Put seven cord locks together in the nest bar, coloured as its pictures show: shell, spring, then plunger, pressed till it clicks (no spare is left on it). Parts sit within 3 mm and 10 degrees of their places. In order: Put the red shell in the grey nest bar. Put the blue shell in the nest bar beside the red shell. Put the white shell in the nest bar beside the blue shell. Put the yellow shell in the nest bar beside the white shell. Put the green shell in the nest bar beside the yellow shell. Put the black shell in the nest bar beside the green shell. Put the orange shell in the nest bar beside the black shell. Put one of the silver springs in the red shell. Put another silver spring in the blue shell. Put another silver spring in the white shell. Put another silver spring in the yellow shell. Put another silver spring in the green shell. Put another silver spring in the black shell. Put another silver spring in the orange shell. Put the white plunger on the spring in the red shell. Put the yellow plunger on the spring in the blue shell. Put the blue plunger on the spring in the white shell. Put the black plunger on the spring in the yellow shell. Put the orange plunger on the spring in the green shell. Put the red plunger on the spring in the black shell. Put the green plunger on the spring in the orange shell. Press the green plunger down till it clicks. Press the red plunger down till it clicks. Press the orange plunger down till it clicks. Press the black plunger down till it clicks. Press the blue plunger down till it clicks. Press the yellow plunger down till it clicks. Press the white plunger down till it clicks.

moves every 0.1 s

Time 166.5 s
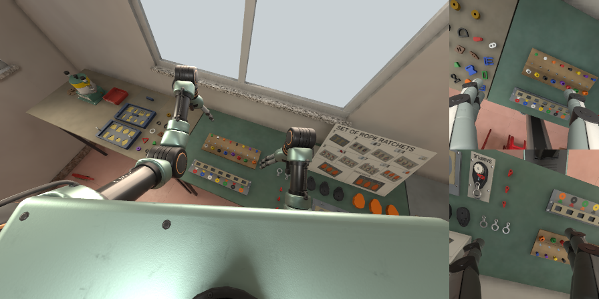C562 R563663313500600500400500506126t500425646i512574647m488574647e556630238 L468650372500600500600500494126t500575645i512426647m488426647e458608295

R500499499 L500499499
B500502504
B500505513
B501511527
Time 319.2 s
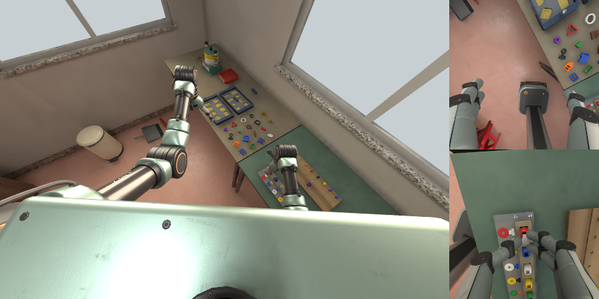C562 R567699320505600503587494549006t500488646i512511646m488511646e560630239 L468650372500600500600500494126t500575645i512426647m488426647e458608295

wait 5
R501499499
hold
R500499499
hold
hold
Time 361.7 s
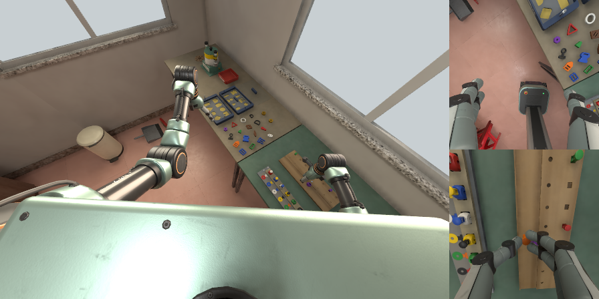C562 R609697308505600503583494555005t500489646i512510647m488512647e598621229 L468650372500600500600500494126t500575645i512426647m488426647e458608295

R473500453500498500500
R473499453500497500500
R475499457
R478500463
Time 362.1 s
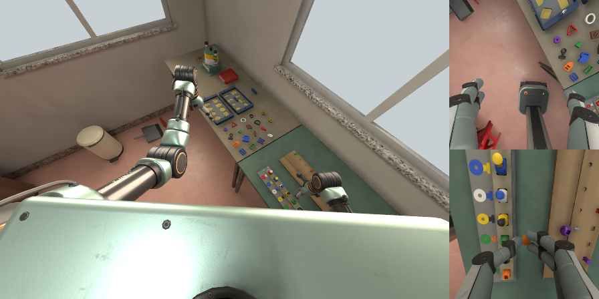C562 R597697288505600504581494558005t500489646i512510647m488512647e597618210 L468650372500600500600500494126t500575645i512426647m488426647e458608295

R482502470499499501500
R487502479
R492502487
R496503492
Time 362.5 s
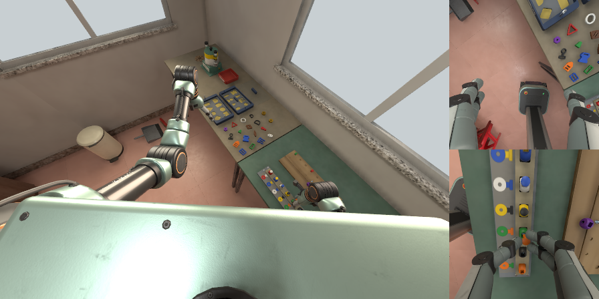C562 R593698280504600503581495559005t500489646i512510647m488512647e594616202 L468650372500600500600500494126t500575645i512426647m488426647e458608295

hold
R499500498
hold
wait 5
R500502499
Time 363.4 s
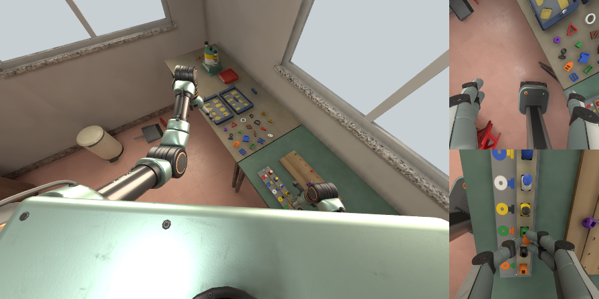C562 R592699279504600503581495559005t500489646i512510647m488512647e593616202 L468650372500600500600500494126t500575645i512426647m488426647e458608295

R500505499
R499506499
R499506499
R499504499
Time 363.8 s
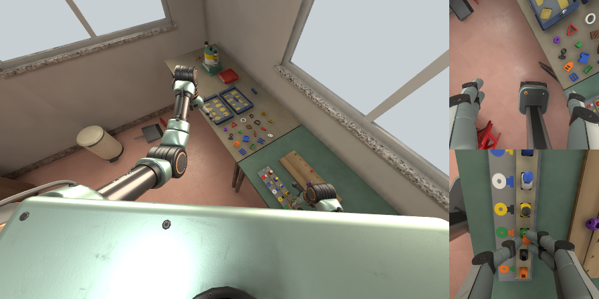C562 R592702279504600503581495559005t500489646i512510647m488512647e592617202 L468650372500600500600500494126t500575645i512426647m488426647e458608295

R499502499
hold
hold
hold
Rt500501499i500499500m500499500
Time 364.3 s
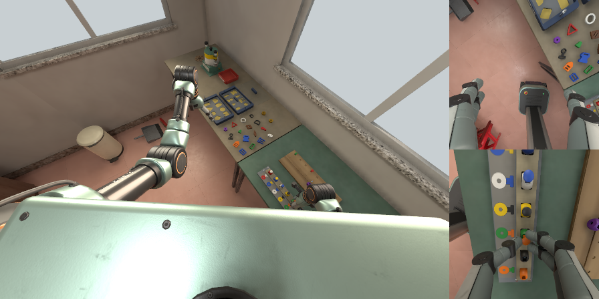C562 R592702279504600503581495559005t500489646i512510647m488512647e591617202 L468650372500600500600500494126t500575645i512426647m488426647e458608295

Rt500501500i500499500m500499500
Rt500498500i500502500m500502500
Rt500497500i500503500m500503500
Rt500496500i500505500m500504500
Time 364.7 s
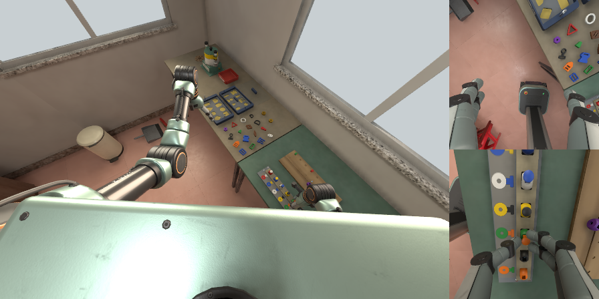C562 R592702279504600503581495559009t500487646i512512647m488514647e591617202 L468650372500600500600500494126t500575645i512426647m488426647e458608295

Rt500494500i500506500m500506500
Ri500504500m500503500
Rt500497499
Rm500499499
Rt500500499
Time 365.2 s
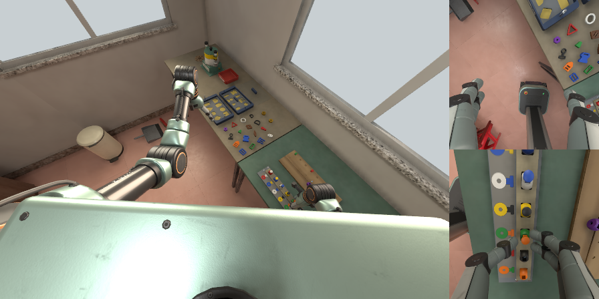C562 R592702279504600503581495559018t500482645i512517647m488517646e591617202 L468650372500600500600500494126t500575645i512426647m488426647e458608295

hold
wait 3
R500496499
R500489500
R505486505
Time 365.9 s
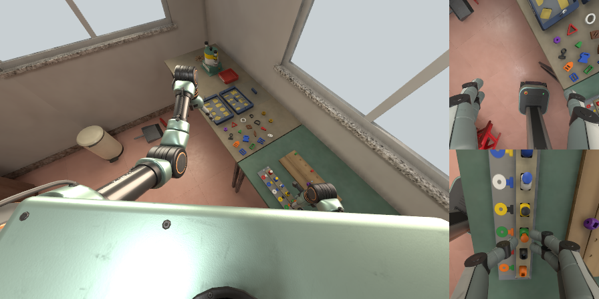C562 R593700279504600503581495559017t500482645i512517647m488516646e593616202 L468650372500600500600500494126t500575645i512426647m488426647e458608295

R513489515500501500500
R523494527
R530497537500502500500
R534498542500503500500
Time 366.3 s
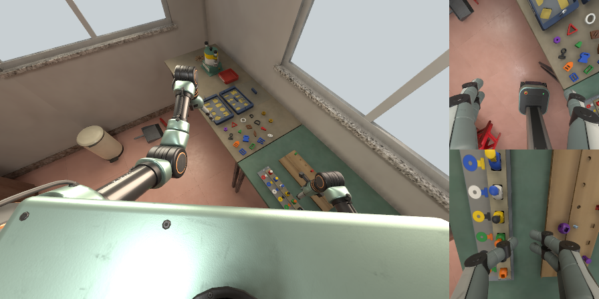C562 R603698292504600503582495557018t500482645i512517647m488516646e599617211 L468650372500600500600500494126t500575645i512426647m488426647e458608295

R536499544501503500500
R536499544501503500500
R536498544500503499500
R533499541500502499500
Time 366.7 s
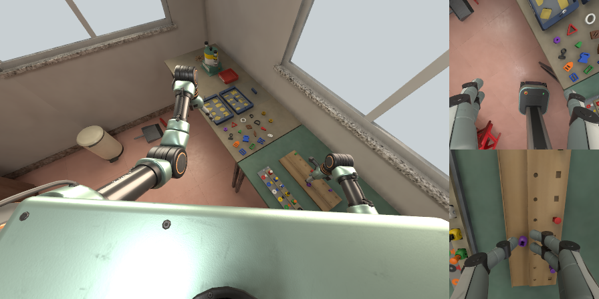C562 R617698308504600503584495554018t500482645i512517647m488516646e603618230 L468650372500600500600500494126t500575645i512426647m488426647e457608295

R529501536501502500500
R523504528
R517506520
R509506511500500499500
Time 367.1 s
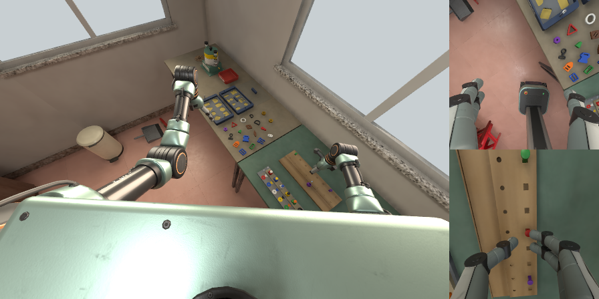C562 R628700321504600503585495552018t500482645i512517647m488516646e602618245 L468650372500600500600500494126t500575645i512426647m488426647e457608294

R504505504
R500503500
hold
hold
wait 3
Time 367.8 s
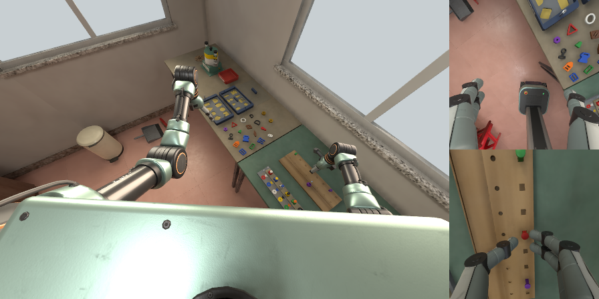C562 R629702322504600503585495552018t500482645i512517647m488516646e601618248 L468650372500600500600500494126t500575645i512426647m488426647e457608295

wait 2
R500502499
R500507500
R499510500
R499510500
